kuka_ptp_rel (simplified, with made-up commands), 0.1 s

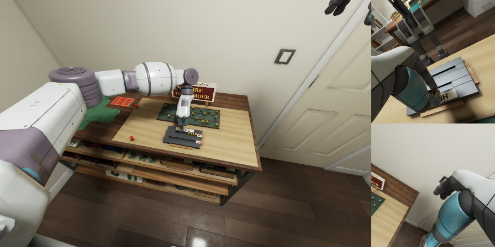R joints 113 56 -55 108 -102 105 -134, 630 -289 583, 0 0 -100, 100 0 0, 119, tips 21 -14 152, 30 130 154, 6 130 155. L joints 96 33 -95 82 114 -99 -121, 637 135 82, 1 1 -100, 99 14 1, 3, tips 21 -41 153, 24 -73 155, 9 -56 78. Torso joints 531. Base. Head 12 47. Camera 153 16 626, 66 14 -74, 20 -98 0

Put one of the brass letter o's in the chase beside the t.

R: PTP_REL {A1 -0.14, A2 -0.01, A3 -0.07, A4 -0.01, A5 -0.05, A6 -0.08, A7 0.00}
L: PTP_REL {A1 -0.19, A2 -0.45, A3 -0.21, A4 0.63, A5 -0.24, A6 0.07, A7 0.07}
L: GRIP(0.6)
